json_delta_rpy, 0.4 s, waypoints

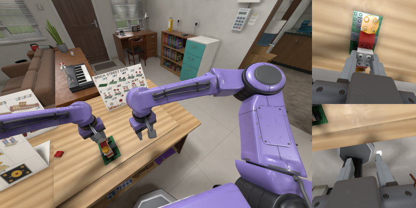R 380 -34 241, 0 0 -100, 37 -93 0, 45. L 460 198 159, 1 0 -100, 37 -93 0, 31. Base. Camera 129 -20 672, 69 -18 -70, -25 -97 0

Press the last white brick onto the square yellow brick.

{"right": {"position": {"x": 0.7, "y": 0.0, "z": -0.2}, "rotation": {"roll": 0.2, "pitch": -0.4, "yaw": 0.1}}, "left": {"position": {"x": -0.1, "y": -0.2, "z": -0.1}, "rotation": {"roll": 0.2, "pitch": 0.5, "yaw": 0.2}, "grip": 0.47}, "base": {"forward": -0.2, "left": 0.0, "turn_left": -0.1}}
